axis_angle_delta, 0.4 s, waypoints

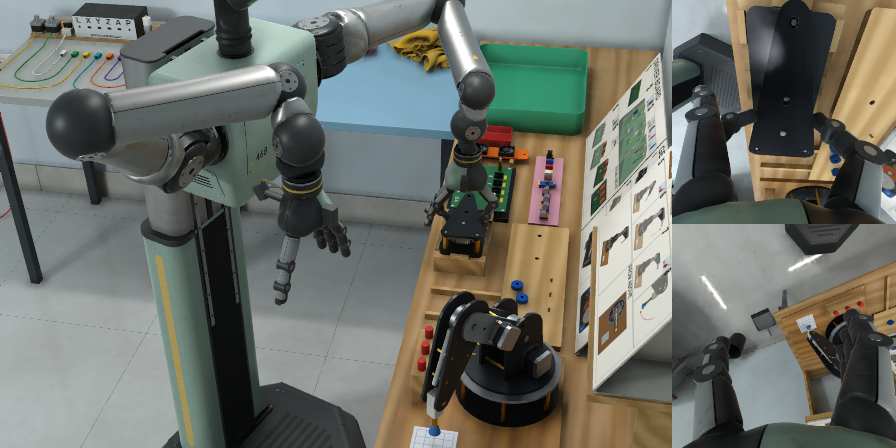R 400 -295 396, 1 -1 -100, 0 100 -1, 126, tips 0 -75 145, 23 74 147, 0 74 147, -23 74 147. L 361 354 84, 0 -1 -100, 94 33 0, 59, tips 0 40 140, 23 -84 143, 0 -37 140, -23 -77 145. Camera 1134 -1301 1353, -46 68 -57, 84 54 -4

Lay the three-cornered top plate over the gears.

right position: 0.0 0.0 0.0; rotation: 0.49 0.87 -0.06 0.5; index: 0.0 0.0 0.0; middle: 0.0 0.0 0.0
left position: 0.0 0.0 -0.8; rotation: 0.02 -0.31 -0.95 0.4; gripper: 4.5; thumb: 0.0 -2.6 -0.9; index: 0.0 -0.4 -0.3; middle: 0.0 3.7 -1.3; ring: 0.0 0.0 0.0
